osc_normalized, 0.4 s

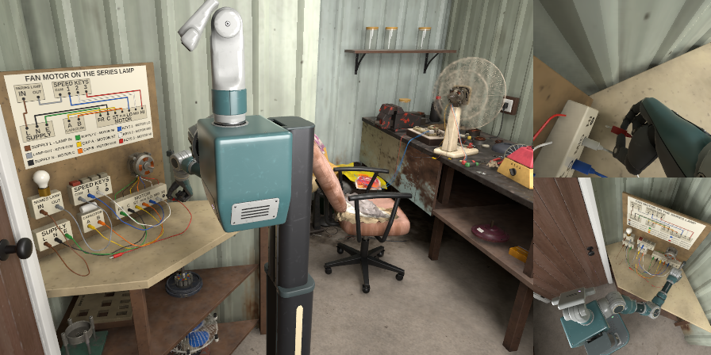R 131 -740 856, 61 -7 -79, -72 -46 -52, 1, tips 18 34 106, 19 56 108, 6 45 63, -10 43 56, -22 42 51. Base. Camera 248 788 1520, -32 -88 -35, -94 34 0

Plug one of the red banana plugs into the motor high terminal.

[0.041, -0.057, -0.003, -0.017, 0.001, 0.005, 1.00, -0.002, -0.015, 0.010, -0.002, 0.018, 0.011, 0.000, 0.000, 0.000, 0.000, 0.000, 0.000, 0.000, 0.000, 0.000, 0.000, 0.000, 0.000]
